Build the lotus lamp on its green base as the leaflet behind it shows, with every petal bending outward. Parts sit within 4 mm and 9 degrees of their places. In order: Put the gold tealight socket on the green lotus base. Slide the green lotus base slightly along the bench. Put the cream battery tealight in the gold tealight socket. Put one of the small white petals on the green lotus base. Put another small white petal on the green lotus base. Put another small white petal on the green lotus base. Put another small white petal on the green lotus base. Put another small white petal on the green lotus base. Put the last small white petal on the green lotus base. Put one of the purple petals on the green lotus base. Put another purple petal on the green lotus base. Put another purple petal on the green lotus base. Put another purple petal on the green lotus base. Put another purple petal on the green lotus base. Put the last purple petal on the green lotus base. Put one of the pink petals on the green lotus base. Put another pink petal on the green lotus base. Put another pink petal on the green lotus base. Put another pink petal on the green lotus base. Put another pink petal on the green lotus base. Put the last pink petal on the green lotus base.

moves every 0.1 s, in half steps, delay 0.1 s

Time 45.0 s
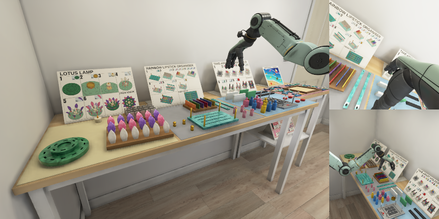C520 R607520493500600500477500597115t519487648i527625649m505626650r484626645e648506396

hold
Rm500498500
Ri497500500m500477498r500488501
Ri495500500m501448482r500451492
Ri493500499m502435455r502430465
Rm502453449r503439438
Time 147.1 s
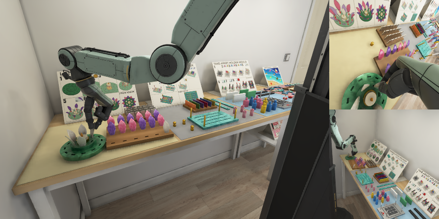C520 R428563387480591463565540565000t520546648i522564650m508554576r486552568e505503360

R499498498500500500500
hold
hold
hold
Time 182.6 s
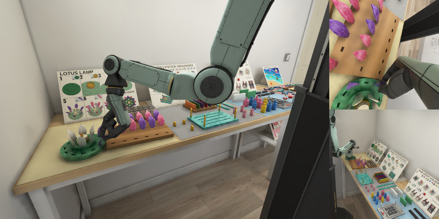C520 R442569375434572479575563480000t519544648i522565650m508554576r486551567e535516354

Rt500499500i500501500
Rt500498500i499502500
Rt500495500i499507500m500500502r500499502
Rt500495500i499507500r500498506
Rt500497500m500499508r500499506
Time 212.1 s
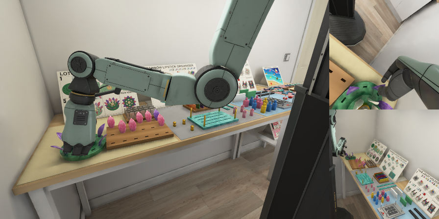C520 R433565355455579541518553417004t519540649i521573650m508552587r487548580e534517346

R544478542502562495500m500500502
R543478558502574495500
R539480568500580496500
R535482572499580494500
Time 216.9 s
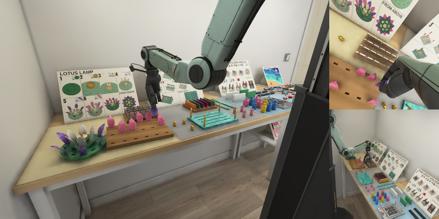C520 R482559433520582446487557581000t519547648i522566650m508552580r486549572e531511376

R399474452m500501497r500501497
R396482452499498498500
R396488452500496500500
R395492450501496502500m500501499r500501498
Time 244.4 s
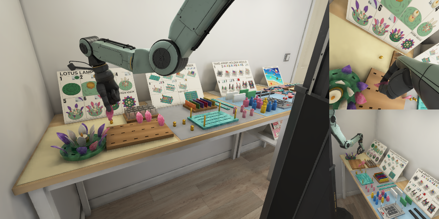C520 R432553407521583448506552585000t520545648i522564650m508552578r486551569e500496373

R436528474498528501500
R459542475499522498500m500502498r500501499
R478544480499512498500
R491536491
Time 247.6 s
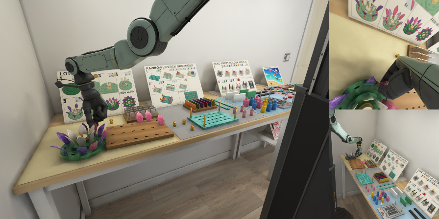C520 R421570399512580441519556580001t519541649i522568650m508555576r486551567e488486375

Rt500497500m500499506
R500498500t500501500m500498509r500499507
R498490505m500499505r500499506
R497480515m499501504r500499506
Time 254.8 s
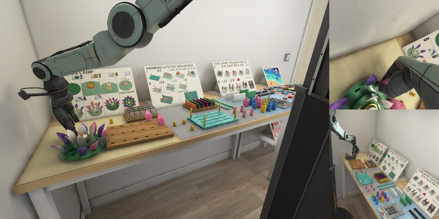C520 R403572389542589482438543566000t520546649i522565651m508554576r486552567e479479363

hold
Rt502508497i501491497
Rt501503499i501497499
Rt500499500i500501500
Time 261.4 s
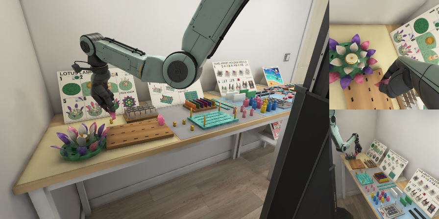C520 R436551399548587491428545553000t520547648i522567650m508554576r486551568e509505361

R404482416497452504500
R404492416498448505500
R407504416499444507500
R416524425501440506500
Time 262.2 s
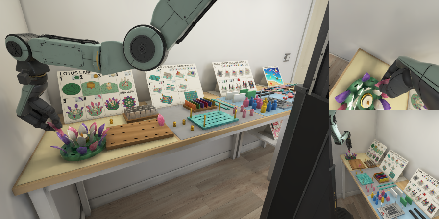C520 R400558369538587530412544483000t520547648i522567650m508554576r486551568e489492351

R496540497501486502500
R501522502
hold
hold
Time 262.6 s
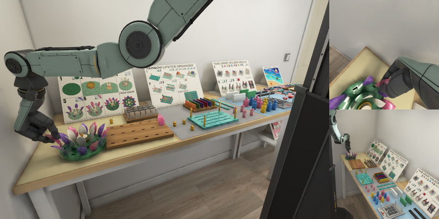C520 R399565368534587535414544475000t520547648i522567650m508554576r486551568e488492351

hold
R503502501501500502500
R504506503501502502500
R506508503501502502500
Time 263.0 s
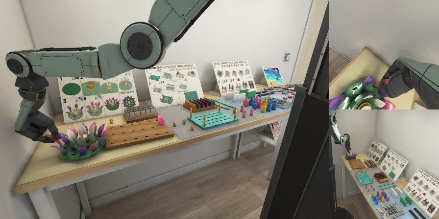C520 R399566368533588535413543475000t520547648i522567650m508554576r486551568e489493351

R506506503503502501500
R506506503503502501500
R505506502
R503508501
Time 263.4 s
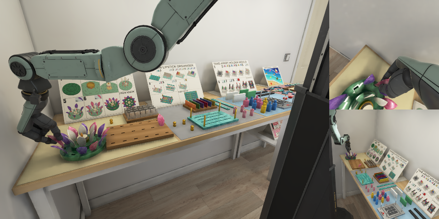C520 R400567369533587536412543477000t520547648i522567650m508554576r486551568e491494351

R500510500
R500510500
R500510500
R500510500
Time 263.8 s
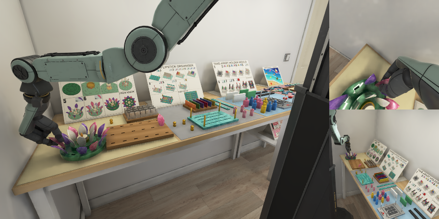C520 R400569369533587536412543477000t520547648i522567650m508554576r486551568e491494351

R500508500
R500506500501500502500
hold
Rt502508497
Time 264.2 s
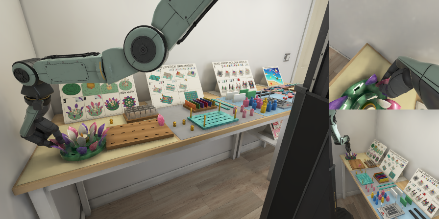C520 R400571369533587536412542478000t520547648i522567650m508554576r486551568e491494351

hold
Rt502506498i501494498
Rt500502500i500498500
Rt499500500i500501500
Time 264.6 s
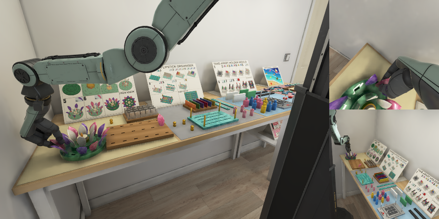C520 R400571369533587536412542478000t520547648i523567650m508554576r486551568e491494351

hold
Rt500499500i500501500
Ri500501500
Rt500497500i499503500
hold
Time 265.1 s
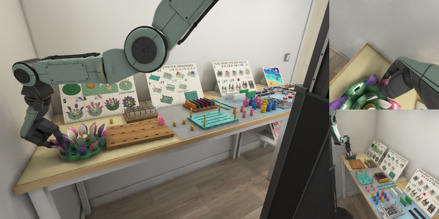C520 R400571369533587536412542478000t519545648i522570650m508554576r486551568e491494351

Rt500497500m500500501r500499501
Rt500497500m500498504r500498506
R502498499i500501500m500497506r500497508
R499488489m500500506r500498508
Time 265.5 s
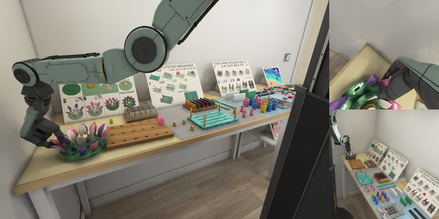C520 R400571369533587536412542478002t519541648i521572650m509552580r487549573e491494351

R496478480t501499500m500500505r500499506
R499466473499504503500t500499500r500500504
R512462471498508505500m499500503
R527460474498514508500m499500503
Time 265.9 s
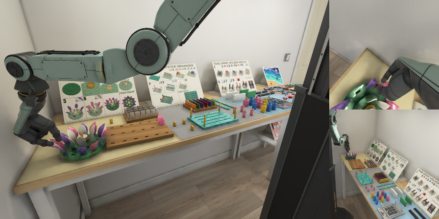C520 R401564363532588534411540480003t519540648i522572650m508552585r487548579e494497348

R540460481497518511500
R547460486495522512500m500500503
R562464505499530510500m500500503
R577470529501538506500
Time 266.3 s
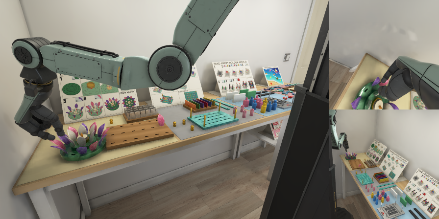C520 R411555361528592527405530495003t519540648i522572650m508552588r487548579e508507347

R588482552502544499500
R592492573503548494500
R591502587501548490500
R588508591500546488500
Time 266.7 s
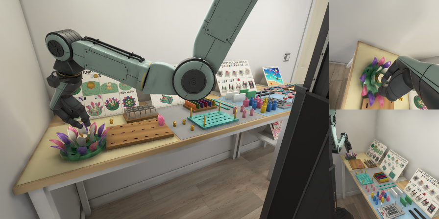C520 R432553375537591516409532528003t519540648i522572650m508552590r487548579e521513349

R588510591501546486500
R588512591500548487500
R588514591498548488500
R591516592497548486500
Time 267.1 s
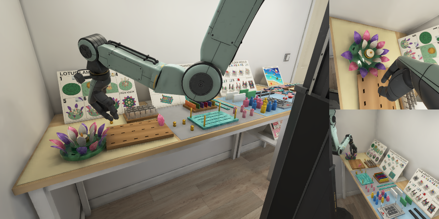C520 R452556394548588499428539557003t519540648i522572650m508552590r487548579e527514354

R591516592495548487500
R593516591493548488500
R595516587492550489500
R595518583493550490500
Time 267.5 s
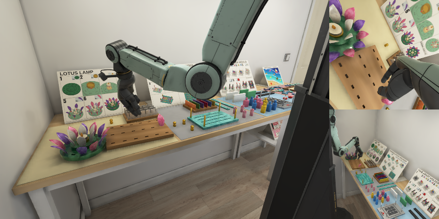C520 R473559412550583475458549576003t519540648i522572650m508552590r487548579e531515361

R585518568493544492500
R569518551494534494500
R550518530498522496500
R534520511501512497500
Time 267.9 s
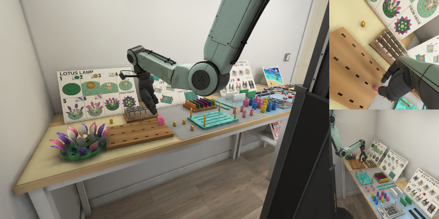C520 R488563423544580458481554582003t519540648i522572650m508552590r487548579e535515366

R519514501501506497500
hold
hold
hold
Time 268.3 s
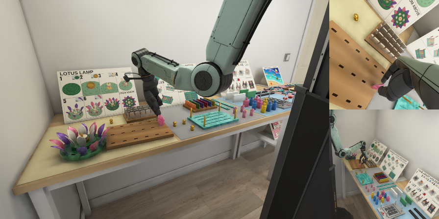C520 R490565423543579457484554583003t519540648i522572650m508552590r487548579e536515365

R506512494
R512522489
R513524486
R511520487t500501500
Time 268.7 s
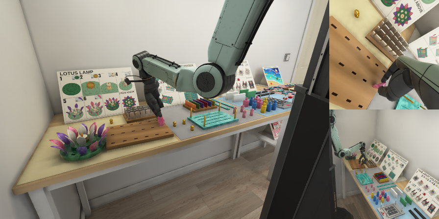C520 R492568421543579457484554583003t519540648i522572650m508552590r487548579e538516363

R507512492t500504500i500496500
hold
Rt500504500i500496500
R500500500t500503500i500496500
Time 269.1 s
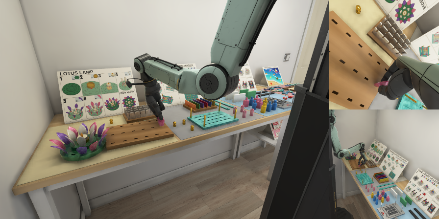C520 R493570420543579457484554583000t519544648i522569650m508552590r487548579e539516362

Rt500503500i500496500
Rt500503500i501496500
Rt500501499i500498499
Rt501505498i501495498m500500498r500500499
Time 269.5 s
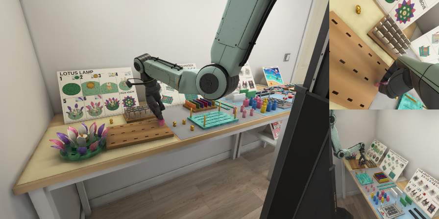C520 R493570420543579457484554583000t519545649i522566650m508552590r487548579e539516362

Rt501509497i501492497m500500496r500500496
R500498500i501491497
R500486500m500500496r500500496
R499472498500498500500t501509497m500500496r500500497
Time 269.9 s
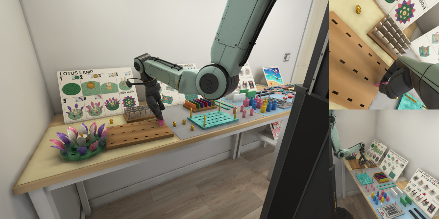C520 R493569420543579457484554583000t520546648i522566650m508552585r487548575e539516362

R491462491500490500500r500500497
R478460480500478500500m500500496r500501497
R459462458501458502500
R442468438501440502500m500500496r500501497
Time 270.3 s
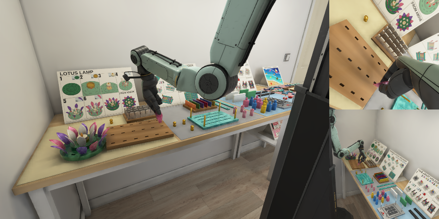C520 R488560415550580467468553579000t520546648i522566650m508552581r487549572e538516360

R429470425502428499500
R423472417500422500500m500500497r500501497
R421474413498420501500m500501497
R422474410497420499500
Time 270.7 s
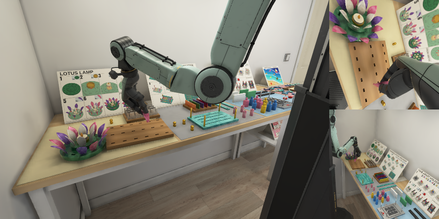C520 R472554399560580502429552548000t520546648i522566650m508553577r486550568e535517354

R424476410497420499500m500502499r500502499
R423478408498418501500
R421480409499420503500
R422484411498420501500
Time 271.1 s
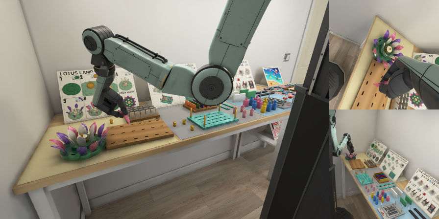C520 R454548380548580537415552497000t520546648i522566650m508554576r486552567e530516349

R422490415498420501500
R419494419496420502500
R420504423496420502500
R420514432496420502500
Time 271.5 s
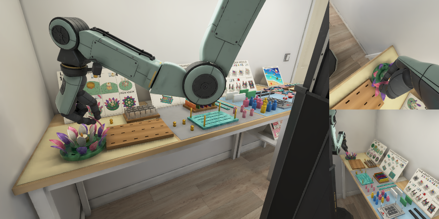C520 R434547363517580558433553448000t520546648i522566650m508554576r486552567e522513345

R427532449496422502500
R435546465497428499500
R454554482497442499500
R472556495498458501500
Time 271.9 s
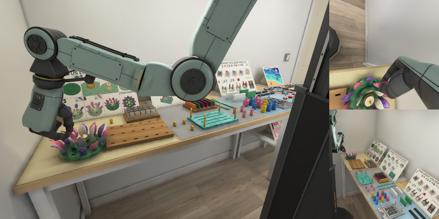C520 R419556354486580558470553421000t520546648i522566650m508554576r486552567e515510344

R487548500498476501500
R496534500498488501500
R498518501
hold
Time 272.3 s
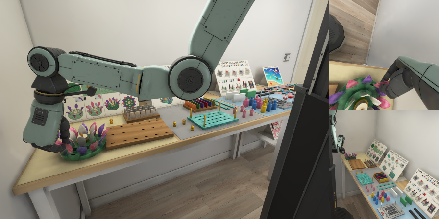C520 R417564354479580556480553417000t520546648i522566650m508554576r486552567e515510345

hold
hold
R501502502
R502506504
R501508506
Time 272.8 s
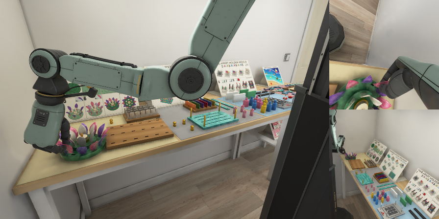C520 R417565354479580556480552417000t520546648i522566650m508554576r486552567e516510345

R501506506500498500500
R500506504
R500506504
R500506504
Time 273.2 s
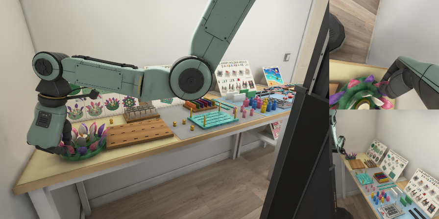C520 R417566355478580556480552417000t520546648i522566650m508554576r486552567e516511346

R499508503
R500510500
R500510500
R500510500
